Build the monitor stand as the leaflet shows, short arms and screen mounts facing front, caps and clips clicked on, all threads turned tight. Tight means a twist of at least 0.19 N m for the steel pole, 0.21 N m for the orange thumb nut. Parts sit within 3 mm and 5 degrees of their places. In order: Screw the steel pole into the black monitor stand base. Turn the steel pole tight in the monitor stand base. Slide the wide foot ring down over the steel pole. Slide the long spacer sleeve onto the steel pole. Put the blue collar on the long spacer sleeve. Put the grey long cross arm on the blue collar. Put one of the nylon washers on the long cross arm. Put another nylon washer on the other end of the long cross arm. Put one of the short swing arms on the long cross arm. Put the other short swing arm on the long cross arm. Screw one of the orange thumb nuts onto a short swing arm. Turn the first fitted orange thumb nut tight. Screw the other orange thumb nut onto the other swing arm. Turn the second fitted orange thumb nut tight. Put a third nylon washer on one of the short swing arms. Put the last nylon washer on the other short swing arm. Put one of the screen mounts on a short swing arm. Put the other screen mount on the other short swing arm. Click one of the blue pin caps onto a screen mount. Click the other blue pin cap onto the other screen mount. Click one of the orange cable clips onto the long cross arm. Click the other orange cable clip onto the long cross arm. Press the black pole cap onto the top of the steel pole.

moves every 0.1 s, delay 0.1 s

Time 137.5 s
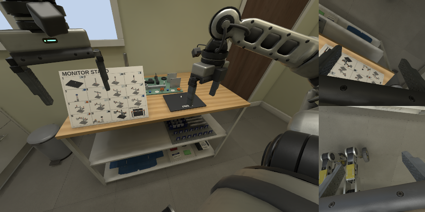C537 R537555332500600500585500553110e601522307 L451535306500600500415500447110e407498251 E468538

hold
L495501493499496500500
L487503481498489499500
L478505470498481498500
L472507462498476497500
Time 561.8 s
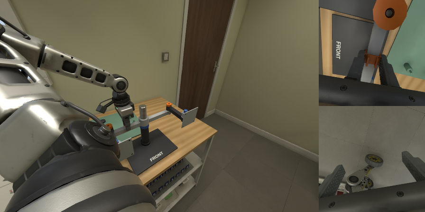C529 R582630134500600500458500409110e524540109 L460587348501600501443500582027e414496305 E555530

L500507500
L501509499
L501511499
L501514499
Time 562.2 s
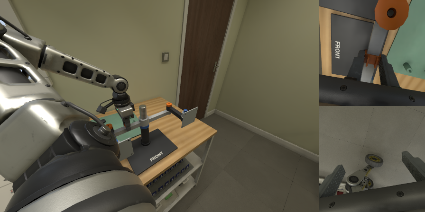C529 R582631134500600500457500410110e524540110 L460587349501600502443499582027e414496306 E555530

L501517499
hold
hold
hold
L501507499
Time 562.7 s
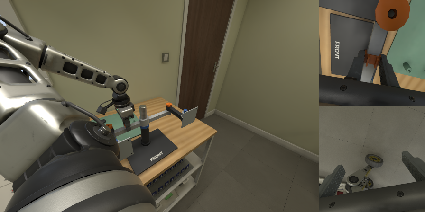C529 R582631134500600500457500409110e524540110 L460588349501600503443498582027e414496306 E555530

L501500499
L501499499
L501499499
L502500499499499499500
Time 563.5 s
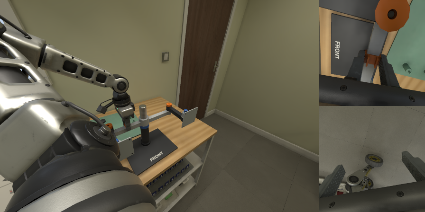C529 R582630134500600500457500409110e524540109 L460587348500600501442499581027e415495305 E555530

hold
L501500500499500499517
hold
L500500500
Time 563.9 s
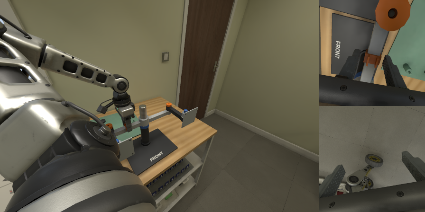C529 R582630134500600500457500409110e524540109 L461587348500600501441499581044e415495305 E555530

L500500500500500499500
hold
hold
L499493500
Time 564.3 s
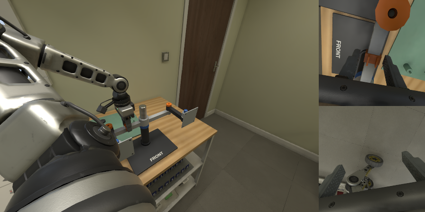C529 R582630134500600500457500409110e524540109 L461587348501600501441500581044e414495305 E555530

L498479500
L488473505500501500500e490502483
L473476512500502500500e485510482
L460488517499503500500e487511486
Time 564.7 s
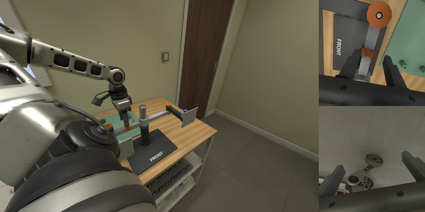C529 R582630134500600500457500409110e524540109 L455577351501600501442500582044e410497298 E555530

L455503519
L455516520500502501500
L456525519500503501500
L458529518500503501500
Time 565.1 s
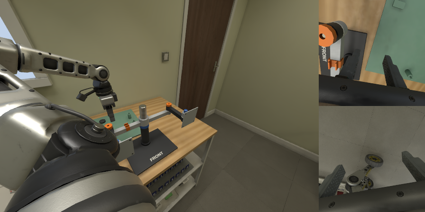C529 R582630134500600500458500409110e524540109 L435582359501600500446501584044e407502297 E555530

L459530518501503501500
L459530518
L459530518500502501500
L459530518500503501500
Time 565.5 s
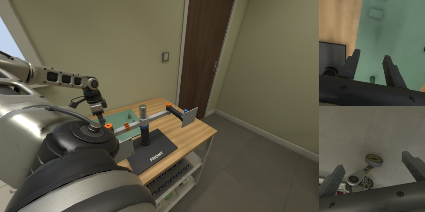C529 R582630134500600500457500409110e524540109 L417596367501600500449500586044e405510303 E555530

L460529518500503500500
L460529518500502500500
L460529518501502501500
L465525515501502501500
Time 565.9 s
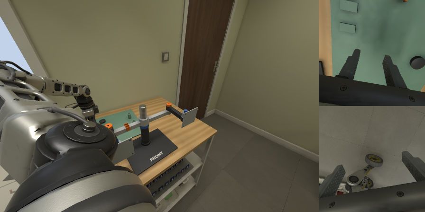C529 R582630134500600500457500409110e524540109 L399609375501600500452500588044e405521311 E555530

L473519512
L483512508500501501500
L493505504
hold
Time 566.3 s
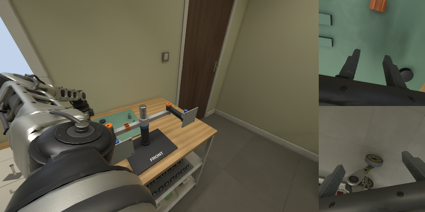C529 R582630134500600500457500409110e524540109 L390614378500600500454500589044e407528316 E555530

hold
B499500500
B490500499
B475500499
B462500498
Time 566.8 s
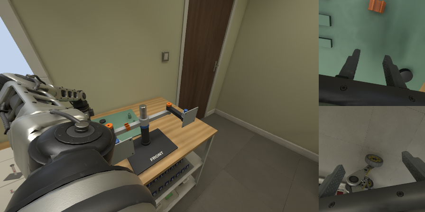C530 R582630134500600499458499409110e522540108 L390614378499600500454500589044e405528314 E555530

B455500498
B458500498
B470500498
B487500499
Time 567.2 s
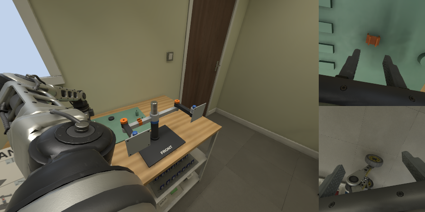C529 R582630134500600500457500410110e523540109 L391614379500600500454500589044e407528316 E555530

hold
L502500501500500500500
hold
L499500499
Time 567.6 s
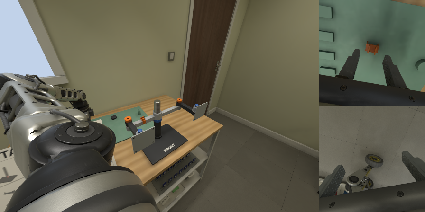C529 R582630134500600500458500409110e524540109 L391614378500600500454500589044e407528316 E555530

hold
hold
L499510500
L498519499
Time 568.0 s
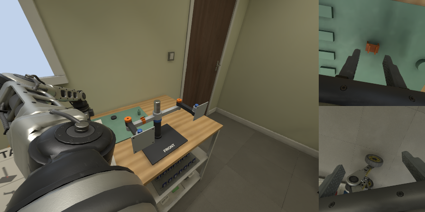C529 R582630134500600500457500409110e524540109 L390616378500600500454500589044e407529316 E555530

L498520500
L499517500500499500500
L500514500
L500511500
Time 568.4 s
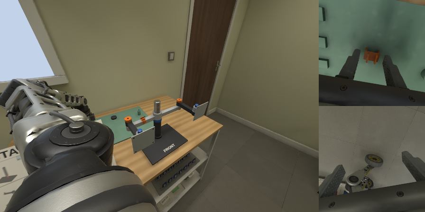C529 R582630134500600500457500409110e524540109 L390624378500600500453500588044e408533318 E555530

L499506500
L500502500
hold
L500500500
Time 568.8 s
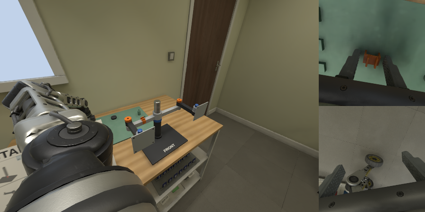C529 R582630134500600500457500409110e524540109 L390626378500600500453500588044e409534319 E555530

L500500500500500500460
L500500500500500500460
L500500500500500500461
hold
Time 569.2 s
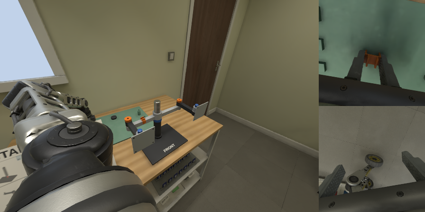C529 R582630134500600500457500409110e524540109 L390626378500600500453500588027e409534319 E555530

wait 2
L501498500
L504487500
L510475501
L525469502500499500500
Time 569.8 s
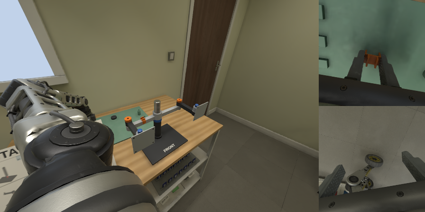C529 R582630134500600500457500409110e524540109 L391622378500600500453500588027e408532318 E555530

L538468503
L544470504499499500500
L546471504
L547471504500498499500
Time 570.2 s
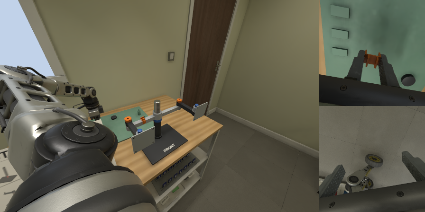C529 R582630134500600500457500409110e524540109 L411606380499600500452500588027e408521315 E555530

L546471504
L546472504500499500500
L546472504500499500500
L546472504500498499500
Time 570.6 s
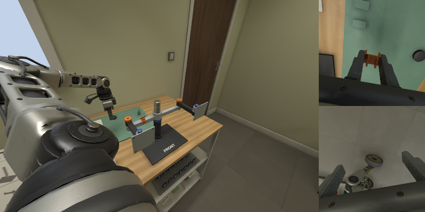C529 R582630134500600500457500409110e524540109 L431593382499600500450499586027e410517316 E555530

L546471504
L546471504499499500500
L546472504499498500500
L546472504
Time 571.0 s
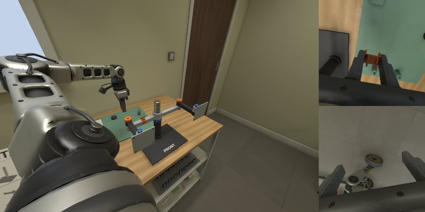C529 R582630134500600500457500409110e524540109 L451580383500600500447500585027e414519322 E555530

L546471504500499500500
L547471505500499500500
L544473504
L530482503500499500500
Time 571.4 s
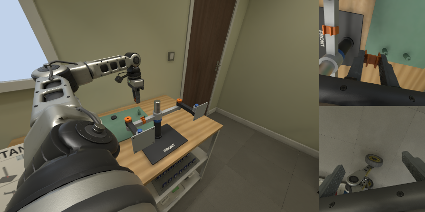C529 R582630134500600500457500409110e524540109 L472567385500600500446500584027e424528334 E555530

L517490502
L511493501
L510494501
L510496501500499499500
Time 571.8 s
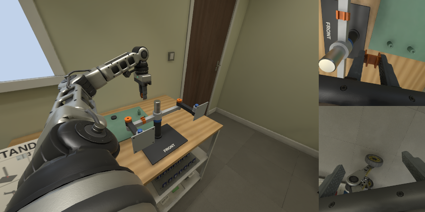C529 R582630134500600500457500409110e524540109 L478564385500600500445500584027e430535339 E555530

L510496501e509506506
L510494501500500500500
L511494501
L511494501
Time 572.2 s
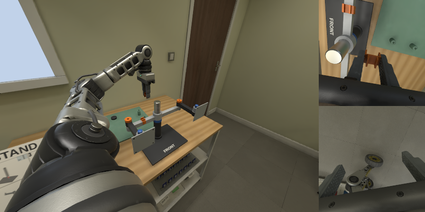C529 R582631134500600500457500410110e524540109 L482562386500600499445501583027e435538341 E555530

L523492502
L541491504500499500500
Re500500499 L552497505501498500500e537488513
L552509504501498500500
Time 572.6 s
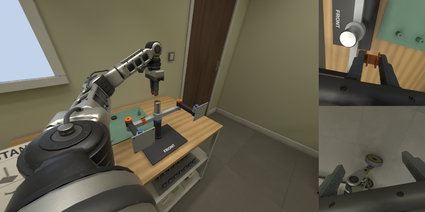C529 R582631134500600500457500409110e524540109 L498559387500600499443500583027e447534346 E555530

L548520504
L545528504500499500500
L537526503
L528520502501499499500
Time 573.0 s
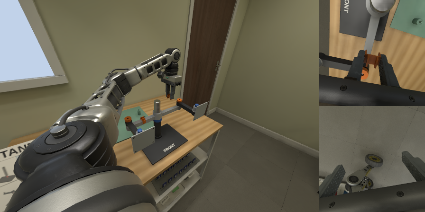C529 R582630134500600500458500409110e524539109 L517569389499600499442500581027e462535349 E555530

L516512501
L506505501
hold
hold
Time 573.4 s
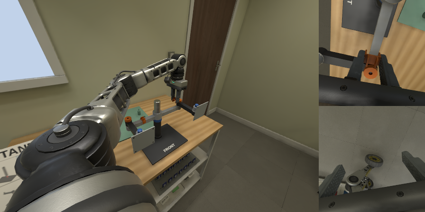C529 R582630134500600500457500409110e524539109 L522572389500600500441500581027e465536349 E555530

L491502497
L484505494
L483511495
L487516496500501500500
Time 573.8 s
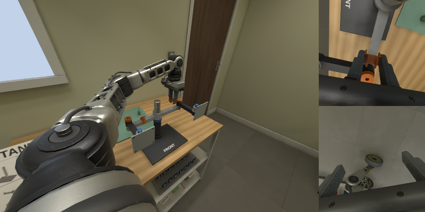C529 R582630134500600500457500409110e524539109 L518574388500600500442500581027e460536349 E555530

L492516497
L496511499
L499509500
L500509500
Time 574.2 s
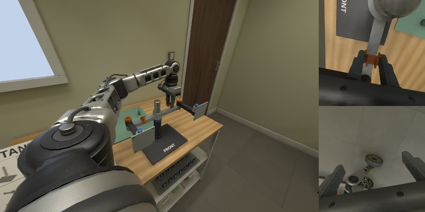C529 R582630134500600500457500409110e524539109 L514580387500600500442500582027e455539348 E555530

hold
hold
L500500500
hold
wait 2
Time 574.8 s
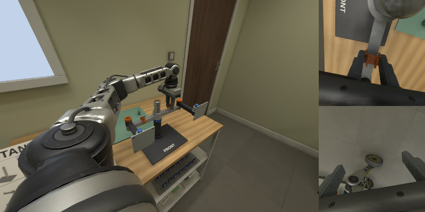C529 R582630134500600500457500409110e524539109 L514582387500600500442500582027e455539348 E555530

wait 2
L500501500
L500503500
L500505500
L500506500
L500506500
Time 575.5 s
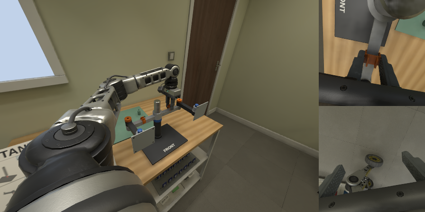C529 R582630134500600500457500409110e524539109 L514584387500600500442500582027e454540348 E555530

L500505500
L500505500
L499505500
L499506500
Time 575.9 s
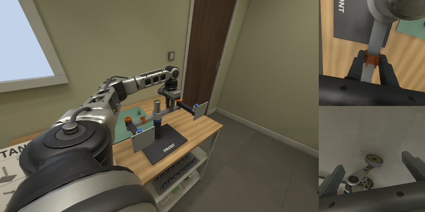C529 R582630134500600500457500409110e524539109 L514586387500600500442500582027e454540348 E555530

L500506500
L500507500
L500508500
L500500500
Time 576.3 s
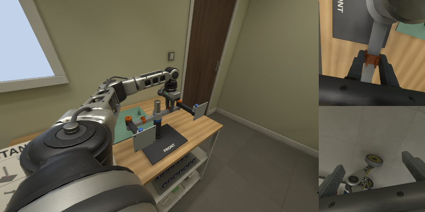C529 R582630134500600500457500409110e524539110 L514587387501600501442499581027e454540348 E555530

hold
L501501500
hold
hold
hold
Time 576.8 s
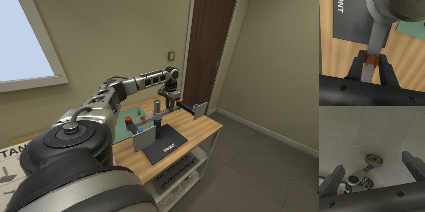C529 R582630134500600500458500409110e524539109 L514586387500600501442500582027e454540348 E555530

L501504500
L501507500
L501509500
L500512500
L500515500
